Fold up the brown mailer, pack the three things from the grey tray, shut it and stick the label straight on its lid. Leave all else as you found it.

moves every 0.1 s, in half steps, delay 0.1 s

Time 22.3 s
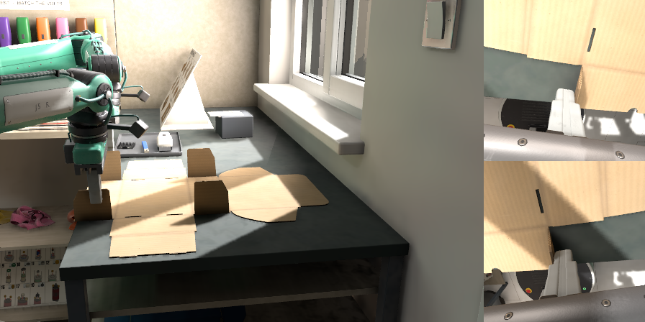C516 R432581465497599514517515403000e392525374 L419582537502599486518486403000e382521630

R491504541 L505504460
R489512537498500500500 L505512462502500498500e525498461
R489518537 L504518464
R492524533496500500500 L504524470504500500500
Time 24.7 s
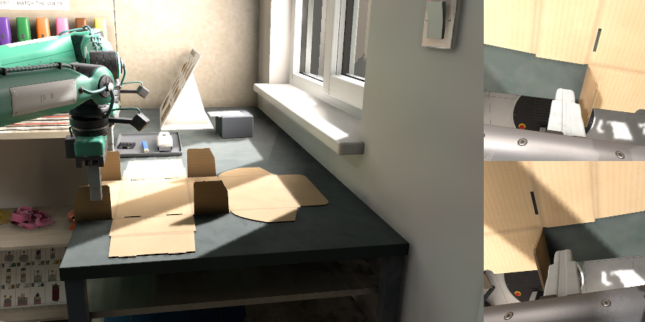C516 R435579463499600505522505403006e394524377 L418579540501600495513495401008e382517628

R543502513498462498540e527496529 L498488502502538498520
R538500517500462498500e525494529 L496486502502538498500
R534500520500464498500 L496486500502536500500
R529502526498464498500 L498486500502536500500
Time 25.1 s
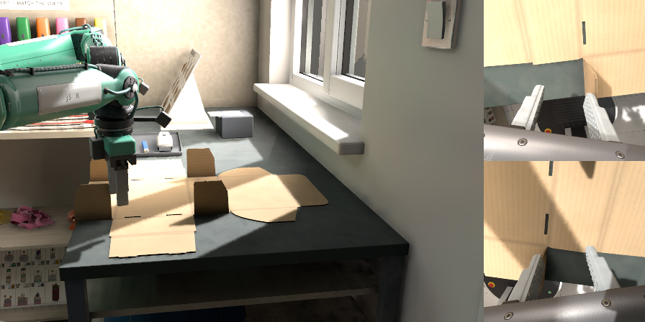C516 R444580466498600504549505413060e399523382 L419576540500600496484496401050e382516627

R524502533498462498500 L500488498500538498500
R518502538500462498500 L498488498500538498500
R513502542500464498500 L496490498502536500536
R511504544500464498500 L497490496502536500500e505496493
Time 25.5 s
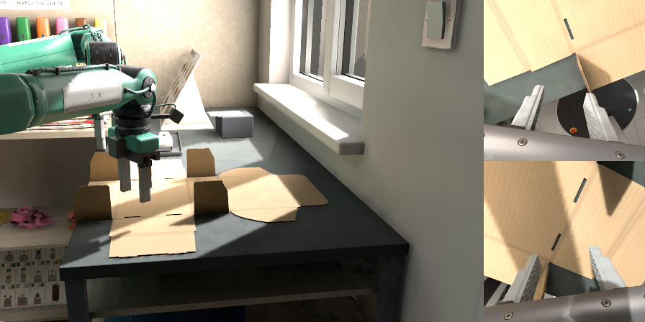C516 R450581472498600503572503430060e405524390 L419574540500600496457497410050e383517627

R511504546500464498500 L497492496500536498500e503494494
R509504545498464498500 L497494496500536498500
R507504545498464498540 L497496494502538498500
R507506545500464498540e521500541 L497496494502538498500
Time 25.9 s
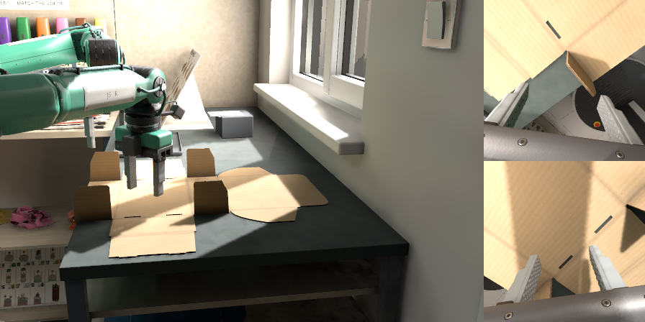C516 R453582482498600502588502453060e411524399 L419573539499600497433498425086e384516625

R505510545500462498538 L497498492502536500500
R503512545500462498500 L497500490502536500500
R501514542500464498500 L497500490500536498500
R499514542500464498500 L497500490500536498500
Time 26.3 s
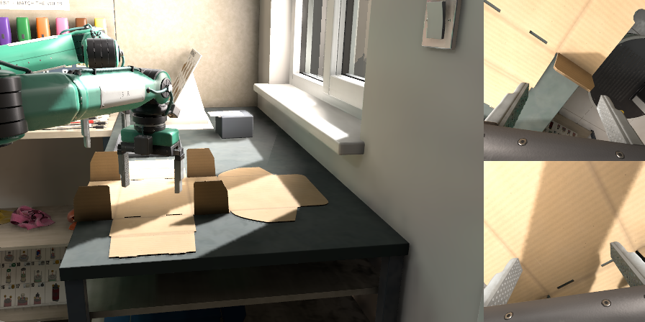C516 R454585492499600501598501480110e415525407 L418572537499600499415499447086e385517623

R497516544498464498500 L495500489502536498500
R497518544498464498500 L495500487502536498500
R497516538500466498500e513504540 L497502490500534500500
R497508524500480500500e507504523 L497500494500522500500
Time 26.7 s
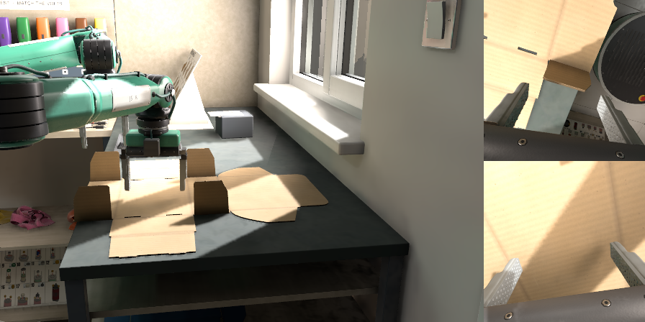C516 R454589502500600500600500508110e419527416 L418573534500600500404500473086e387518621

R499500508500494500500e503506508
R498498500e502502504 L498498498
hold
hold
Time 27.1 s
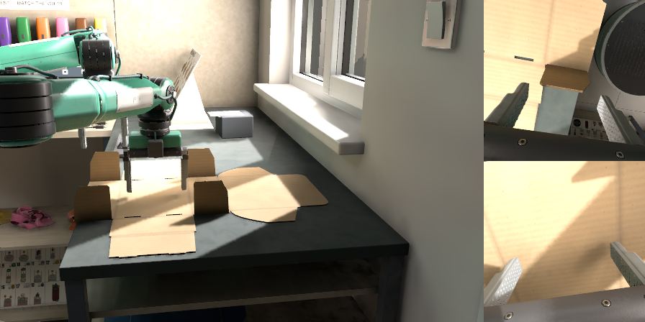C516 R454590505500600500598500517110e419527419 L418573533500600500401500483086e387518620

R498512498 L498522500
R497526496 L498548500e504522498
R498536496 L500556498
R498536498 L502550498
